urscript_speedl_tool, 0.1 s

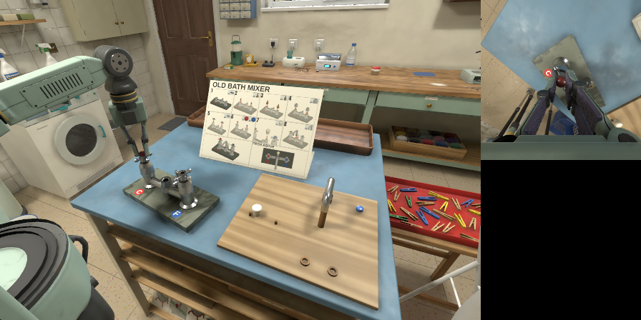R -309 350 598, 0 100 0, 91 0 41, 16. Base. Camera 508, -2 56 83, 100 4 0

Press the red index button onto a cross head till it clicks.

speedl(in_tool([0.000, 0.000, 0.000, 0.00, 0.00, 0.00]), a=5)
rq_move(191)
set_base([0.000, 0.000, 0.00])
